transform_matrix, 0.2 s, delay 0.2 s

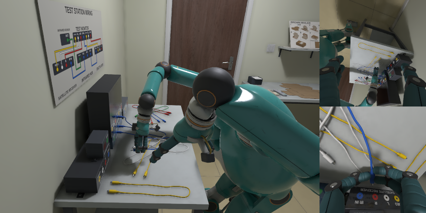R 501 41 64, 15 14 -98, -36 93 8, 4, tips 0 -13 129, 12 8 130, -12 10 131. L 350 386 298, 12 -41 -90, 96 26 1, 126, tips 0 75 145, 12 -74 147, -12 -74 147. Base. Camera 418 820 613, -1 -92 -38, -100 0 4
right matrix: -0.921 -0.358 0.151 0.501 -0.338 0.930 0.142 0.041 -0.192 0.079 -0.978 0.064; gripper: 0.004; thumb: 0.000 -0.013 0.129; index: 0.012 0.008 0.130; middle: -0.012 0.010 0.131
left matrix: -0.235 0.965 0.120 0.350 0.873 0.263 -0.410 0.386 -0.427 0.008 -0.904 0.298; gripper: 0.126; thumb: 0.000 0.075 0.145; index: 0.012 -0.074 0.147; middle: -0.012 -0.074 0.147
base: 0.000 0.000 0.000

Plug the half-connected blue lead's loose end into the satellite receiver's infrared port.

right matrix: -0.978 -0.071 0.194 0.574 -0.057 0.996 0.074 0.040 -0.198 0.062 -0.978 0.038; gripper: 0.000; thumb: 0.000 0.000 0.122; index: 0.012 0.000 0.125; middle: -0.012 -0.003 0.124
left matrix: -0.234 0.965 0.120 0.350 0.873 0.263 -0.410 0.386 -0.427 0.008 -0.904 0.298
